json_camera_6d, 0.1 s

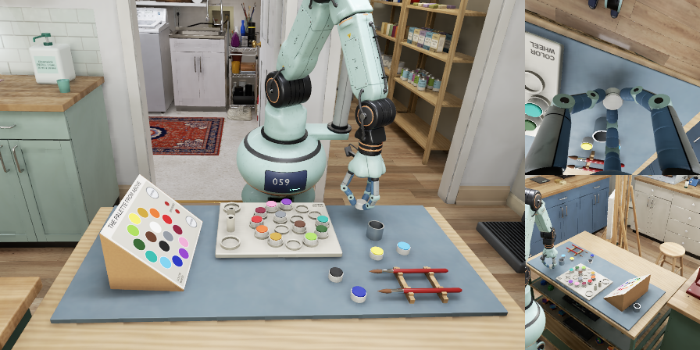R 273 73 1046, -2 89 45, 99 8 -11, 25, tips 0 -20 145, 19 10 146, -18 10 146. Base. Camera 591, 3 -89 -45
{"arm": {"position": [0.273, 0.073, 1.046], "rotation": [0.136, -0.441, 0.887, 0.991, 0.078, -0.113], "gripper": 0.025, "thumb": [0.000, -0.020, 0.145], "index": [0.019, 0.010, 0.146], "middle": [-0.018, 0.010, 0.146]}, "base": [0.000, 0.000, 0.000]}

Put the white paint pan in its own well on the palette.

{"arm": {"position": [0.224, 0.072, 1.021], "rotation": [0.148, -0.439, 0.886, 0.989, 0.092, -0.119], "gripper": 0.010, "thumb": [0.000, -0.010, 0.141], "index": [0.004, 0.002, 0.139], "middle": [-0.003, 0.002, 0.138]}, "base": [0.000, 0.000, 0.000]}
